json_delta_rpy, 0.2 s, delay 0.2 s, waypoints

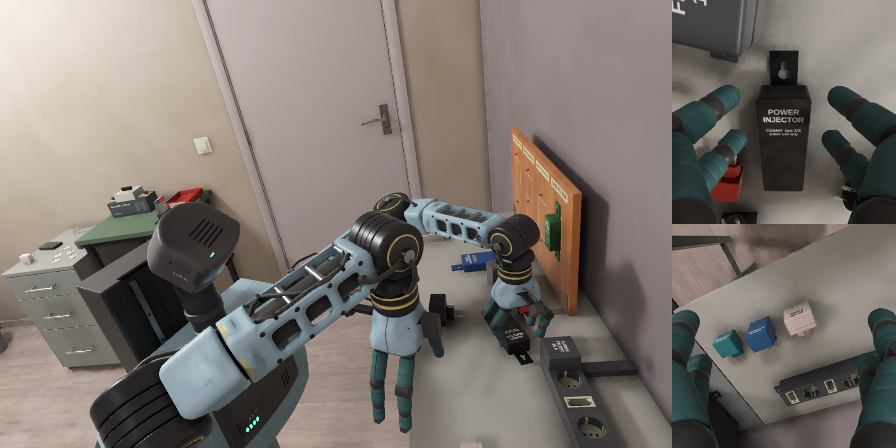R 411 33 226, 0 0 -100, 0 100 0, 112, tips 19 -66 131, 19 66 131, -19 66 131, -19 -66 131. L 489 357 55, 0 0 -100, -81 -59 0, 59, tips 18 38 131, 19 -37 131, -19 -37 131, -19 38 131. Base. Camera 625 -337 688, -54 72 -43, 84 50 -21

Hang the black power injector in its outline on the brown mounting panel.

{"right": {"position": {"x": -0.5, "y": 0.5, "z": 0.4}, "rotation": {"roll": 0.0, "pitch": -0.1, "yaw": 0.0}}, "left": {"position": {"x": -10.9, "y": 14.4, "z": -26.0}, "rotation": {"roll": -0.4, "pitch": -0.4, "yaw": 0.3}, "index": {"index_x": 0.0, "index_y": -0.3, "index_z": 0.0}, "middle": {"middle_x": 0.0, "middle_y": -0.3, "middle_z": 0.0}, "ring": {"ring_x": 0.0, "ring_y": 0.6, "ring_z": 0.0}}, "base": {"forward": -0.2, "left": -0.1, "turn_left": 0.0}}
